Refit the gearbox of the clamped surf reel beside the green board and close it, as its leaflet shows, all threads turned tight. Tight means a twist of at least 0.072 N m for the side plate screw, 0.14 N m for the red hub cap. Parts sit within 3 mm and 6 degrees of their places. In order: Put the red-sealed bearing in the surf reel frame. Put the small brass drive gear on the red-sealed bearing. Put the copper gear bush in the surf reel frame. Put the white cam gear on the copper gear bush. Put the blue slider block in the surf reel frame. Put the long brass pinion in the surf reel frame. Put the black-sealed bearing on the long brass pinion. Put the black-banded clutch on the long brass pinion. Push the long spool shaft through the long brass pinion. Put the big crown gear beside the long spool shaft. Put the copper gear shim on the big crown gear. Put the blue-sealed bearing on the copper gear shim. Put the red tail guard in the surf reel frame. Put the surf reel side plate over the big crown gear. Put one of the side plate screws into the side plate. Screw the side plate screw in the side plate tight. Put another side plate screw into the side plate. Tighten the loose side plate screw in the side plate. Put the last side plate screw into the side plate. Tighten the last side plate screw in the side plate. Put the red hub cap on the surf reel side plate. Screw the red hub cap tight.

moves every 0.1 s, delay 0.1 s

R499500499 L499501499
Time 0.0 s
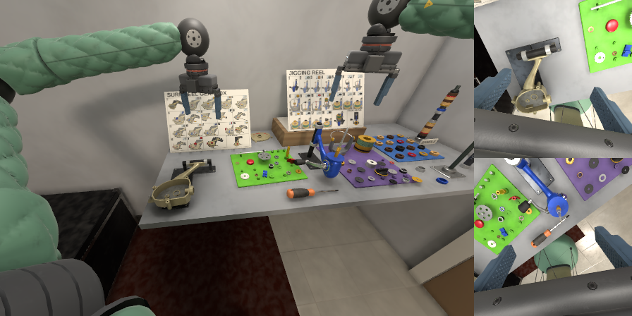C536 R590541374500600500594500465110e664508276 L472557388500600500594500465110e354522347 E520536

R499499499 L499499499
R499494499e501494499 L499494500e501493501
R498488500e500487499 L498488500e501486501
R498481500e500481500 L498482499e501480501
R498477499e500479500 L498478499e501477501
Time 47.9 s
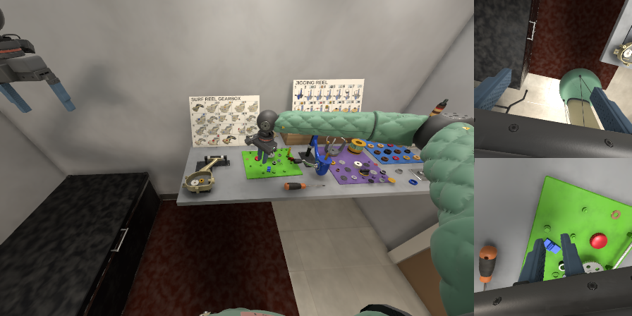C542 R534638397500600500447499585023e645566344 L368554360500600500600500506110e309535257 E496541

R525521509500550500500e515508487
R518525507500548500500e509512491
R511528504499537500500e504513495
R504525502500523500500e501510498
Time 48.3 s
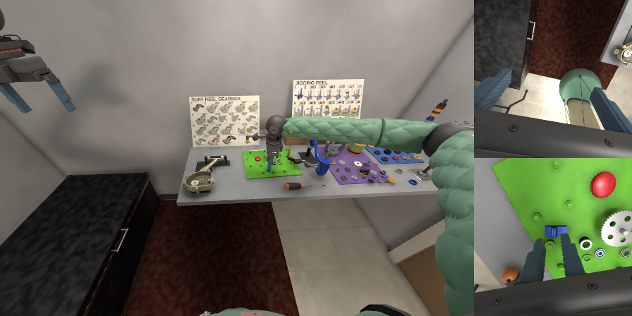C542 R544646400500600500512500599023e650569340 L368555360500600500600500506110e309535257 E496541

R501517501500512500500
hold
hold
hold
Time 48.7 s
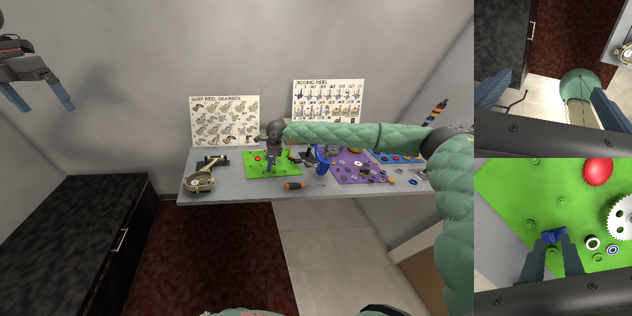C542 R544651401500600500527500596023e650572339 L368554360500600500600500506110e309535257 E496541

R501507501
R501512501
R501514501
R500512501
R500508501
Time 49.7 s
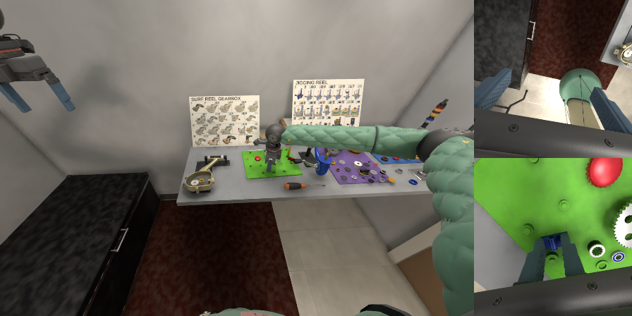C542 R544656401500600500527500596023e649575340 L368554360500600500600500506110e309535257 E496541

hold
hold
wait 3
R501492500500497500500
R500480500500491500500
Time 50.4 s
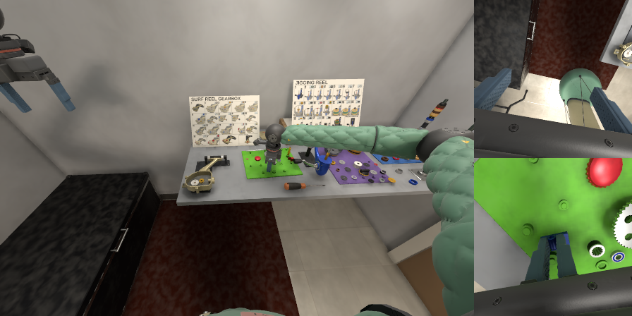C542 R544655401500600500527500596011e649574339 L368554360500600500600500506110e309535257 E496541

R496469500500477500500
R490464498500462500500e498479504
R481466495500454500500e493479508
R473474492499453500500e487484512
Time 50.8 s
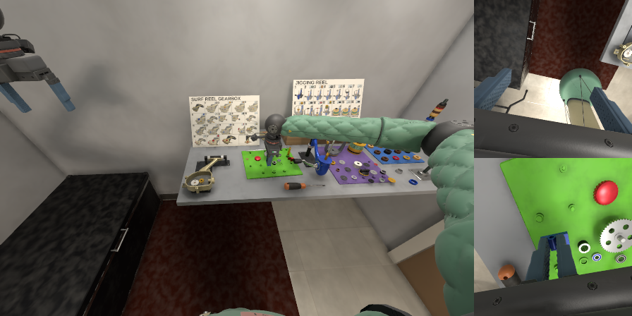C542 R541642400500600501488499599011e650569340 L368554360500600500600500506110e309535257 E496541

R463485489499453500500e480489517
R455492487500452500500
R451499485500453500500
R449500485500453500500
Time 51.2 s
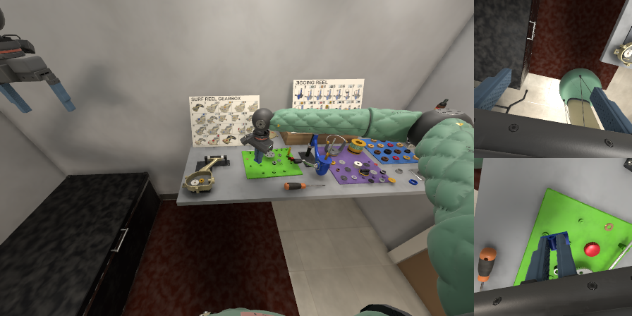C542 R525635395500600500428500569011e641564347 L368554360500600500600500506110e309535257 E496541

R450501485500455500500e463497523
R448502484500453501500e460495523
R448502484500454501500
R447502484500453500500
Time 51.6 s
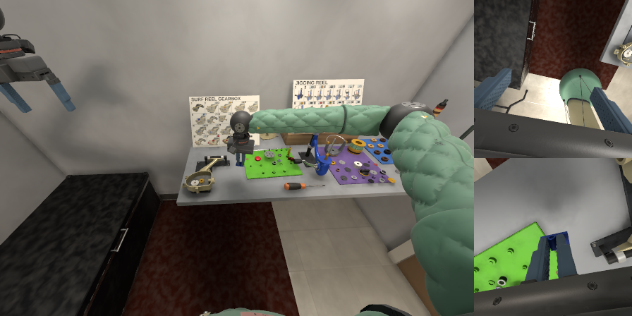C542 R503635388500600500401500510011e626564357 L368554360500600500600500506110e309535257 E496541

R448501485500454500500
R448502484500453500500
R449502484500454501500
R448502484500454501500e451495515
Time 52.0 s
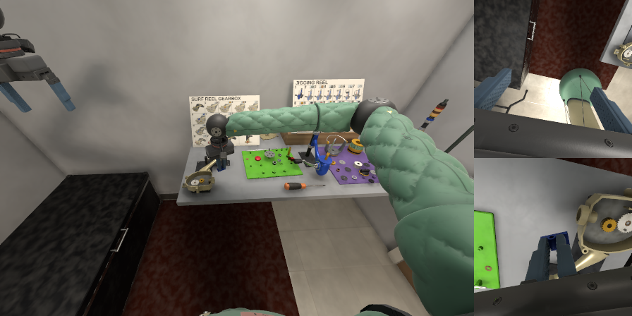C542 R482635381500600500415501447011e607564365 L368554360500600500600500506110e309535257 E496541

R448503484500455500500e449496513
R449506484500456500500e448499511 Le499501496
R457513487499456500500
R469520491499457500500
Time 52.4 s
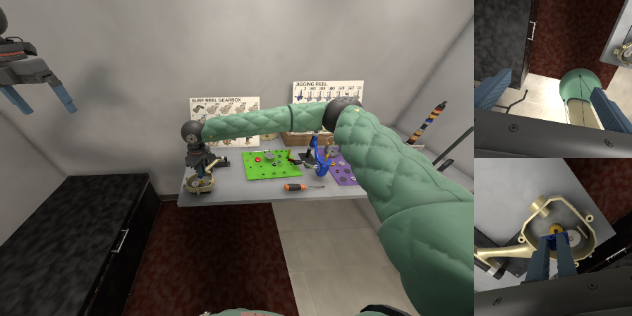C542 R460638375500600500463500407011e587564371 L368555360500600500600500506110e309534257 E496541

R482519497500467501500
R494521499500480501500
R500514500500491501500
R501506500
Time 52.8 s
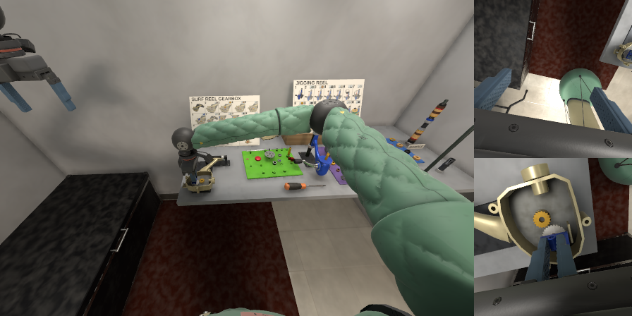C542 R454645373500600500504500400011e578567372 L369554360500600500600500506110e310535257 E496541

hold
R501502501500500500500
hold
R501503501
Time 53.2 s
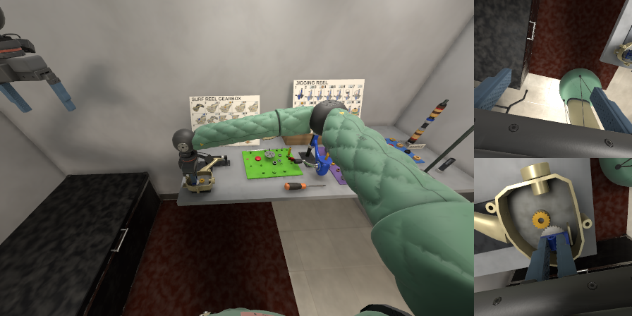C542 R454645372500600500505500400011e578568372 L368554360500600500600500506110e309535257 E496541

R500505500
R500507500
R500506500
R501504501
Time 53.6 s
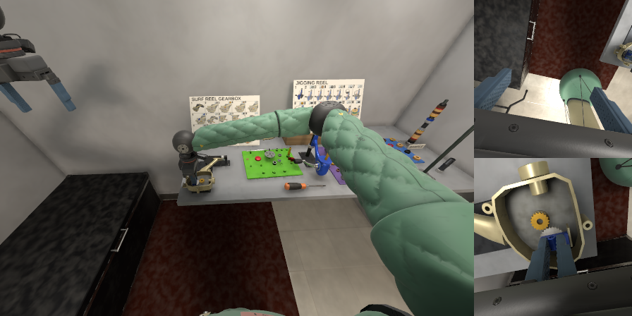C542 R454647372500600500505500400011e577569372 L368554360500600500600500506110e309535257 E496541

hold
hold
R501502501500500500510
R501502501500500500507
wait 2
